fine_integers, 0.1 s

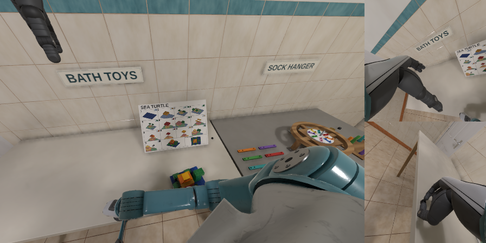R 385 44 26, 1 0 -100, 84 55 1, 3, tips 18 33 107, 18 59 108, 6 44 63. L 471 -34 599, 0 0 -100, -100 0 0, 96, tips 15 12 123, 21 -106 124, 4 -106 125. Base. Camera 110 -56 634, 61 -50 -62, -63 -77 0
38549,4437,2588,14902,27589,78,347,1791,3297,10671,1842,5854,10757,624,4434,6301,47109,-3352,59855,-22206,22217,-16,9600,1519,1197,12310,2118,-10568,12423,409,-10622,12529,0,0,0

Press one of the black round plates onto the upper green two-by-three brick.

38597,4521,2559,14903,27593,54,49,1803,3723,10462,1919,5426,10556,627,4440,6297,47196,-3202,59832,-22216,22221,-14,9600,1519,1197,12310,2118,-10568,12423,409,-10622,12529,-1050,-2618,203
